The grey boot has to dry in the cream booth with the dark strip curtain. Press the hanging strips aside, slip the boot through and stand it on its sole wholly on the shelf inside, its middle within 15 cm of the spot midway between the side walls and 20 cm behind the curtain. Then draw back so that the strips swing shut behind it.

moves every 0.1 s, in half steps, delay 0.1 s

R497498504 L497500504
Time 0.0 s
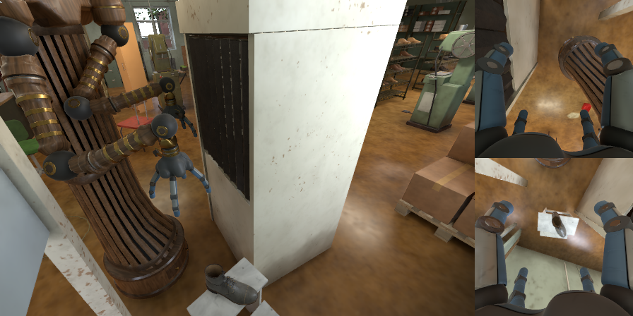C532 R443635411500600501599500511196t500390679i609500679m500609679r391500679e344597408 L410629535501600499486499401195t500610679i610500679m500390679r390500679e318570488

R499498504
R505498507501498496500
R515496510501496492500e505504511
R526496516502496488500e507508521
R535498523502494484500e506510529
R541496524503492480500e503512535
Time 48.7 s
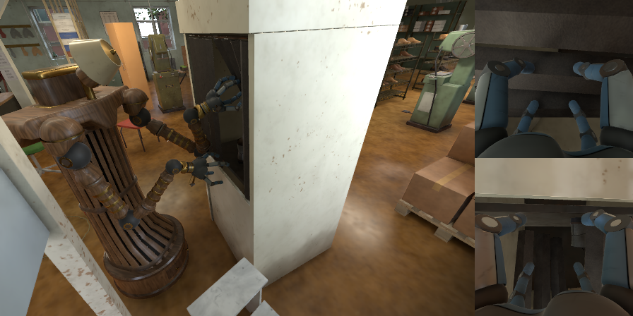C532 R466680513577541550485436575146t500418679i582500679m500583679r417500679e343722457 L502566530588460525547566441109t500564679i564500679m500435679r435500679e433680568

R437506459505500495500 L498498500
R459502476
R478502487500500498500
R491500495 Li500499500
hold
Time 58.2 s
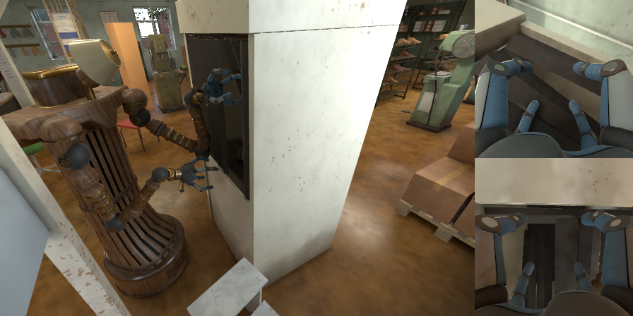C532 R454681505578537550484434574146t500418679i582500679m500583679r417500679e324726455 L498553491581468451464538415109t500565679i565500679m499435678r435500678e437674559

L474498486
L472498486
L472496486m501498500e499498490
L472498486e499498492
L472498486m501499500e499498490
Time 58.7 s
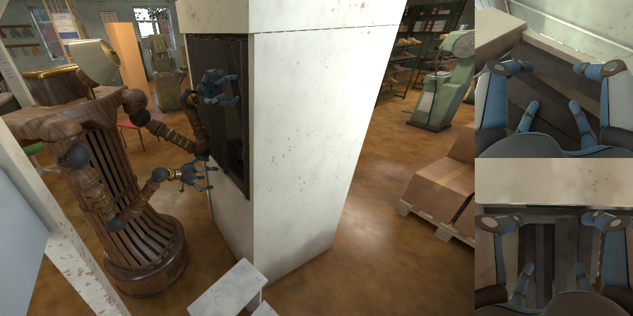C532 R454681505578537550484434574146t500418679i582500679m500583679r417500679e323725455 L492553488581468451464538415111t500565679i565500679m499434679r435500678e437674555

L472498486
L468498483m501500500
L460498480m501501500
L455498477m500502500
L449496474
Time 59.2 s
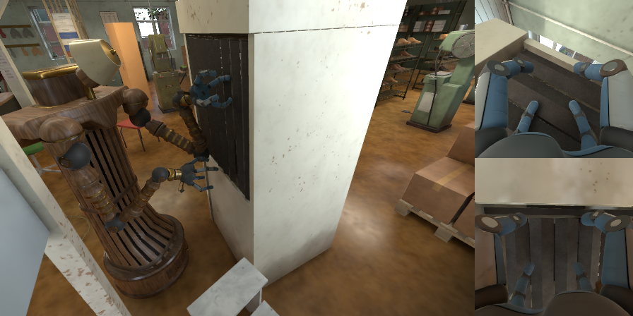C532 R454681505578537550484434574146t500418679i582500679m500583679r417500679e324726455 L484553484581468451464538415112t500565679i565500679m500433679r435500678e436673551

L445496472
L445498472e496492471
L451498475e497492475
L462498482e497496477
L475500488e496498485
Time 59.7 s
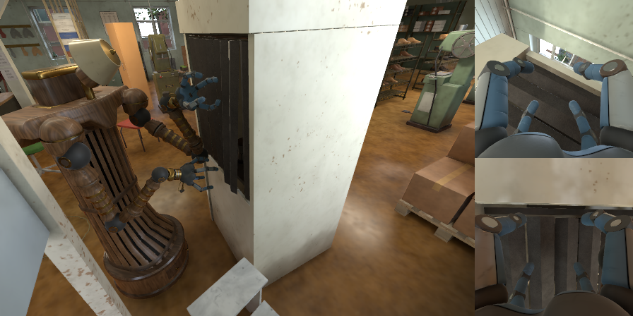C532 R454681505578537550484434574146t500418679i582500679m500583679r417500679e323725455 L470553476581468451464538415110t500565679i565500679m500435679r435500678e435671542

L487498494
hold
hold
hold
hold
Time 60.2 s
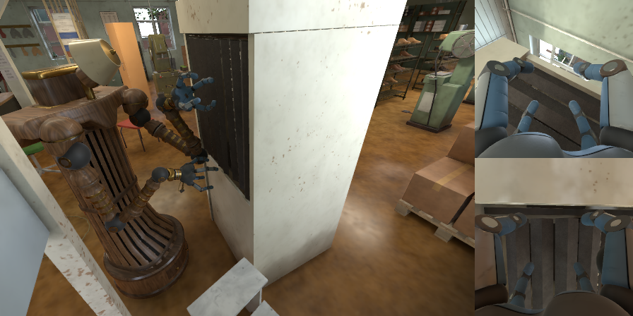C532 R454681505578537550484434574146t500418679i582500679m500583679r417500679e323725455 L467553475581468451464538415110t500565679i565500679m500435679r435500678e435671540

hold
L495498503
hold
hold
hold
hold
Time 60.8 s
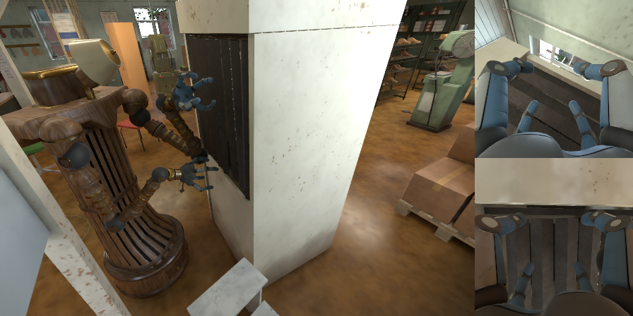C532 R454681505578537550484434574146t500418679i582500679m500583679r417500679e323725455 L467553475581468451464538415110t500565679i565500679m500435679r435500678e435671540

hold
hold
hold
hold
hold
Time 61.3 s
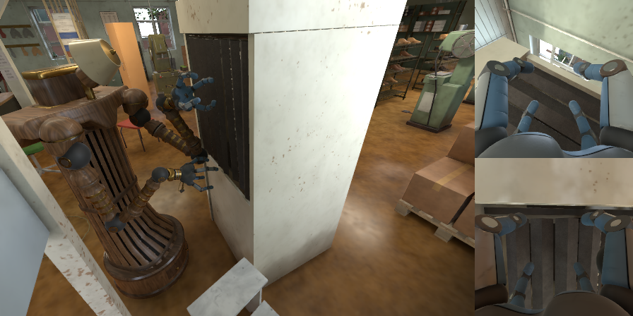C532 R454681505578537550484434574146t500418679i582500679m500583679r417500679e323725455 L467553475581468451464538415110t500565679i565500679m500435679r435500678e435671540

done
